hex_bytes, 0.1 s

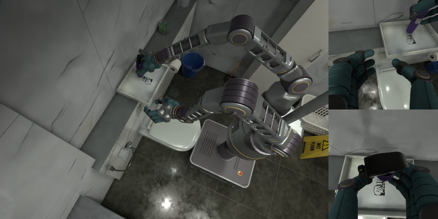R -114 1260 880, -56 79 25, 37 -3 93, 49, tips 0 -36 232, 37 31 233, 0 41 235, -37 31 234. L -3 1262 557, -58 69 44, 58 -3 81, 60, tips 0 45 232, 37 -43 234, 0 -43 235, -37 -43 235. Camera 2305, 5 92 39, 100 -5 0

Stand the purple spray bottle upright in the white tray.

7D580083C800800800D51800800800800800800800800800800800800800800800800800800B3E800800800800800800800800800800800800
